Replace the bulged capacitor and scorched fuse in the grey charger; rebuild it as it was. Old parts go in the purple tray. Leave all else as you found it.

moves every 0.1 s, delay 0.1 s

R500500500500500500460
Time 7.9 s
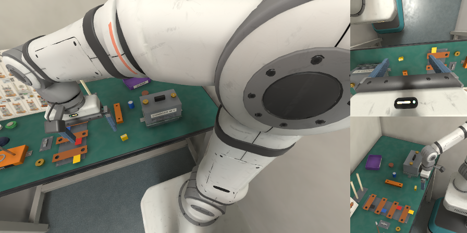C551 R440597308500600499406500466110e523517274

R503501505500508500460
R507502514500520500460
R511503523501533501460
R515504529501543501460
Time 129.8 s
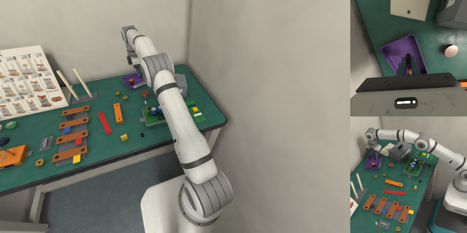C551 R446631436500600500534500406012e487568353

R500517500
R500512500
R500506499
hold
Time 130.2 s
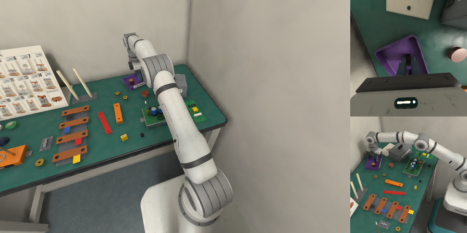C551 R446638436500600500534500406012e487569353

hold
hold
R500500500500500500510
hold
hold
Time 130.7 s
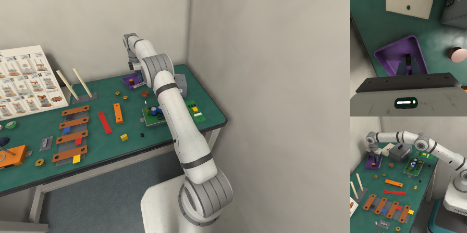C551 R446638436500600500534500406017e487569353

R500500500
R500492500
R500478500
R500463497
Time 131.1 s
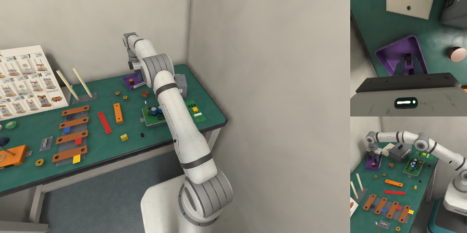C551 R446636436500600500534500406022e487569353

R500453491
R499459478500499500500
R499476461500497500500
R499492448500497500500
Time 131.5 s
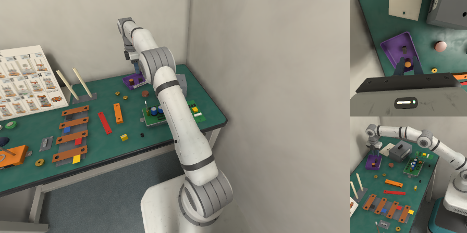C551 R446619430500600500535500406022e488562348

R499500443500497500500
R499504443499497500500
R499505443499497500500
R499505443499497500500
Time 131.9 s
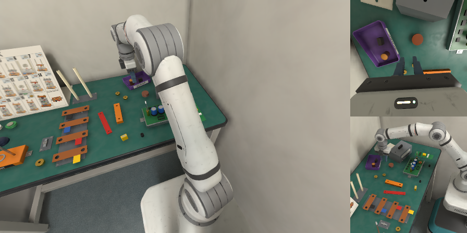C551 R446619406500600500539500408022e492541330

R499505443500497500500
R499505443500497500500
R499504443499496499500
R499505443499496499500
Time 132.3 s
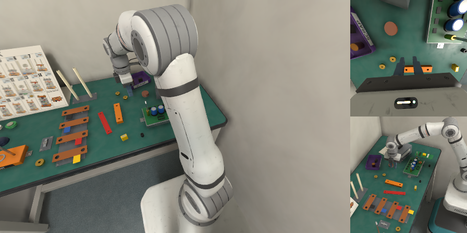C551 R445622381500600501543501410022e496530313

R499506444499497500500
R499506444499497500500
R499508444499497500500
R498511444500497500500
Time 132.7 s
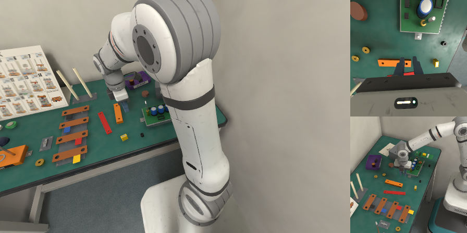C551 R445624357500600500548500412022e501523299

R499513445500497500500
R499514451499497500500
R499513462
R499509476499499500500
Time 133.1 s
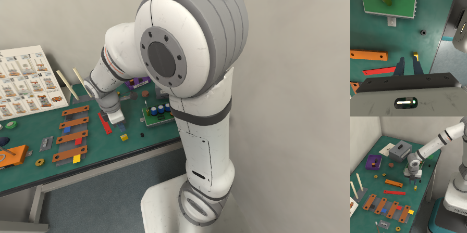C551 R444630335500600500551500414022e505520289

R500504489
hold
hold
hold
R502506500
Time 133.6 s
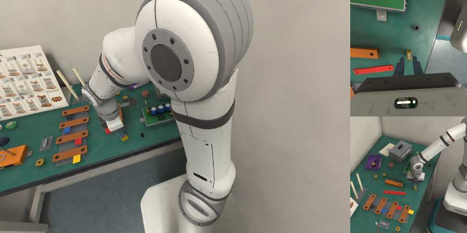C551 R444632330500600500552500414022e506520287

R504512500
R503516500
R501514500
R501509500
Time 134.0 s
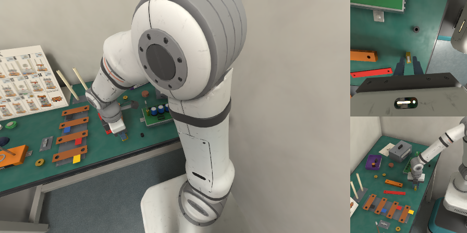C551 R445636330500600500552500414022e504520288

hold
hold
R500499500500500501478
hold
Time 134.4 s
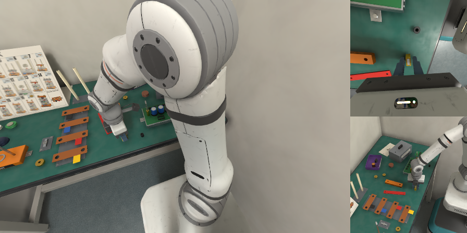C551 R446638330500600500552500414022e503520289

R500500500500500500500
hold
hold
hold
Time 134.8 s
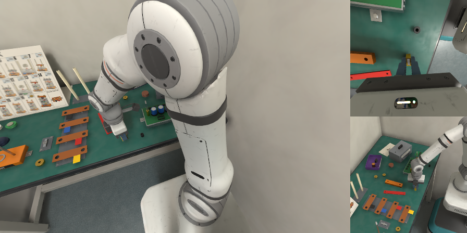C551 R446638330500600500552500414012e503520289

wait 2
R500491500
R502481502
R514474509500502500500
R527473517500504500500
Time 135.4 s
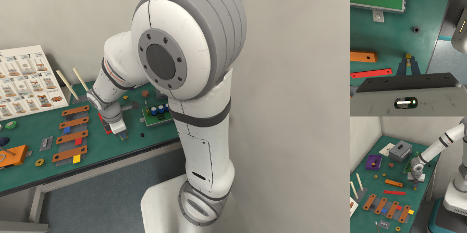C551 R446635331500600500552500414012e506520288

R537477524500505500500
R542482527500506499500
R544485529500507499500
R544485529501507499500
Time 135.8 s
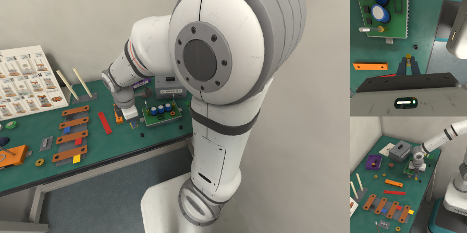C551 R460625340499600499545500411012e515518283

R544485529501506499500
R542489528501506499500
R534506523500505499500
R524524516500503499500
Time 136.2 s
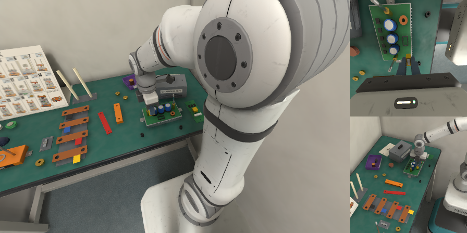C551 R478619352499600500537500407012e520517281

R512530509
R504525503
R500513500
hold
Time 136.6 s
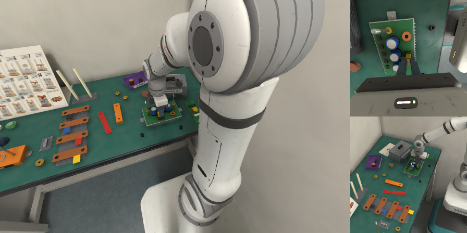C551 R485629356500600500534500406012e518518288

R500500499
hold
R500500500501500501500
R500500501505501505500
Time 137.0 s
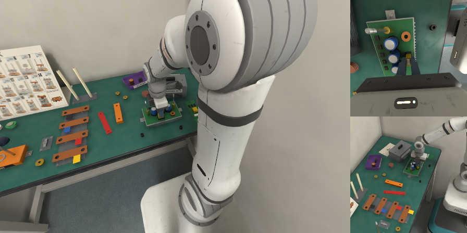C551 R485630356500600500534500406012e518518288

R500500500508501508500
R500501500506500506500
R500503500
R501503500500500501500
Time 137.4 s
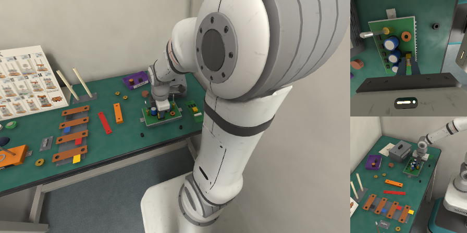C551 R484631356492599508533510406012e520518284

R503501498
R503501498
R502501499
R502503499499500498500
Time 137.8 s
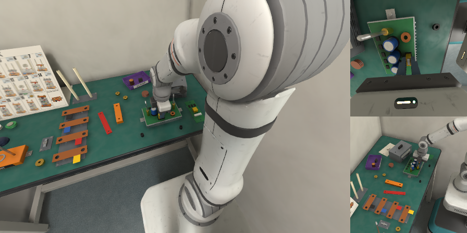C551 R485631356491599508533511406012e521517283

R502504500497500496500
R500505500494500493500
R499505501493500492500
hold
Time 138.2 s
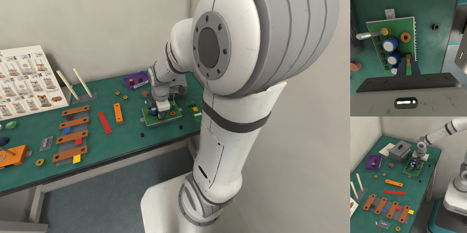C551 R485632356496600504533505406012e519518286

hold
R500503500
hold
R500504500
R500506500
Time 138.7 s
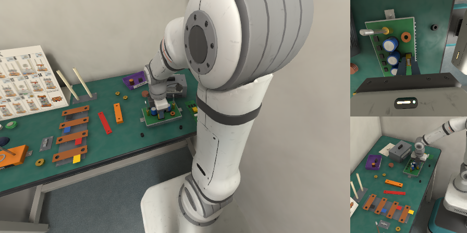C551 R485632356500600501534501406012e517518289

R500509500499500500500
R500511500
R500514500
hold
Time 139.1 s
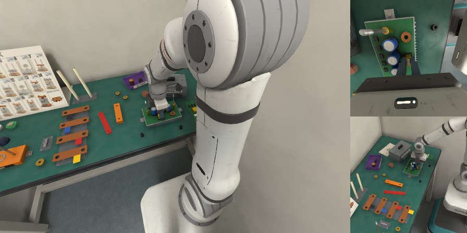C551 R484633357499600500534501406012e517518290

hold
R500510500
R500506500
R500502500
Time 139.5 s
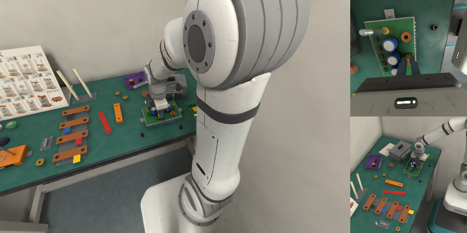C551 R485632356499600500534500406012e517518290

R500498500
R500497500
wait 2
R500497500500500500510
hold
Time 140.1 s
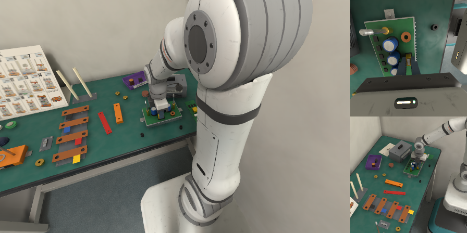C551 R485632356499600500534500406012e517518289

hold
hold
R500494500
R501482500
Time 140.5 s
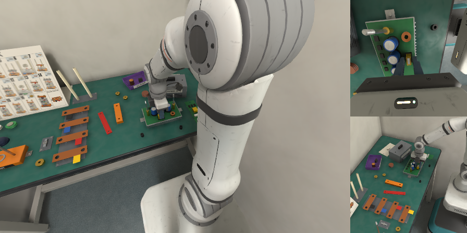C551 R485631356499600500534500406022e518518289

R500467499500501499516
R497456499500502499500
R487456500500506500500
R473463501500513500500
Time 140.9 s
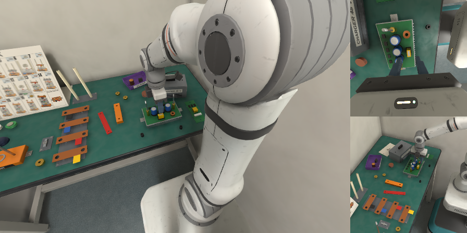C551 R484616356500600500531500405038e521517282

R460477501500520500500
R452493501500525501500
R449504501500527501500
R448510501499527501500
